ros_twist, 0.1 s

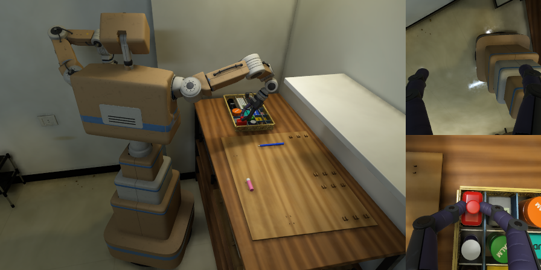R 276 -514 81, -18 54 -82, 95 32 0, 14, tips 0 -17 146, 0 14 147. L 306 270 165, 0 0 -100, 0 -100 0, 126, tips 0 75 146, 0 -74 147. Base. Camera -973 -532 882, 78 15 -60, 20 -98 1

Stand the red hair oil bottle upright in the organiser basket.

right_twist: {linear: {x: 0.000, y: 0.000, z: 0.000}, angular: {x: 0.00, y: 0.00, z: 0.00}}
right_gripper: {position: 0.000}
right_thumb: {thumb_x: 0.000, thumb_y: 0.000, thumb_z: 0.000}
right_index: {index_x: 0.000, index_y: 0.000, index_z: 0.000}
left_twist: {linear: {x: 0.000, y: 0.000, z: 0.000}, angular: {x: 0.00, y: 0.00, z: 0.00}}
left_gripper: {position: 0.126}
left_thumb: {thumb_x: 0.000, thumb_y: 0.000, thumb_z: 0.000}
left_index: {index_x: 0.000, index_y: 0.000, index_z: 0.000}
cmd_vel: {linear: {x: 0.000, y: 0.000}, angular: {z: 0.00}}
